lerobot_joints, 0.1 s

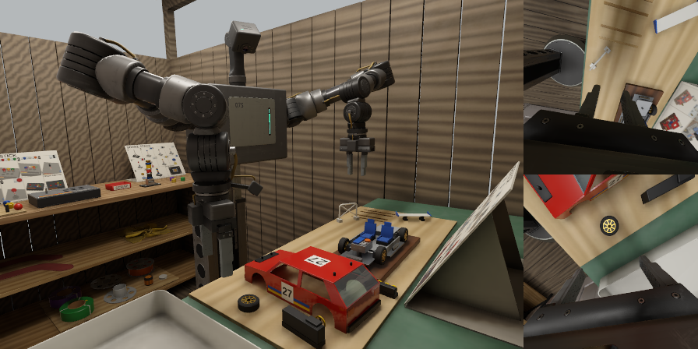R joints 109 53 -126 105 -67 6 -116, 486 -415 964, 1 0 -100, 97 -24 0, 97. L joints 116 38 -113 136 -72 10 101, 397 249 1046, 0 1 -100, 100 10 0, 38. Torso joints 784. Base. Camera 960 -720 1215, -73 66 -16, 68 74 -3
{"right_j1.pos": 109.4, "right_j2.pos": 53.3, "right_j3.pos": -125.9, "right_j4.pos": 105.3, "right_j5.pos": -67.4, "right_j6.pos": 5.8, "right_j7.pos": -116.2, "right_grip.pos": 88, "left_j1.pos": 116.2, "left_j2.pos": 38.2, "left_j3.pos": -112.6, "left_j4.pos": 135.5, "left_j5.pos": -71.8, "left_j6.pos": 10.1, "left_j7.pos": 100.5, "left_grip.pos": 35, "t1.pos": 783.8, "forward.pos": 0.0, "left.pos": 0.0, "turn_left.pos": 0.0}

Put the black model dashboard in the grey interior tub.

{"right_j1.pos": 109.5, "right_j2.pos": 53.1, "right_j3.pos": -125.8, "right_j4.pos": 105.5, "right_j5.pos": -67.5, "right_j6.pos": 5.7, "right_j7.pos": -115.9, "right_grip.pos": 88, "left_j1.pos": 116.2, "left_j2.pos": 38.6, "left_j3.pos": -112.7, "left_j4.pos": 135.5, "left_j5.pos": -71.8, "left_j6.pos": 10.0, "left_j7.pos": 100.2, "left_grip.pos": 35, "t1.pos": 783.8, "forward.pos": 0.0, "left.pos": 0.0, "turn_left.pos": 1.1}
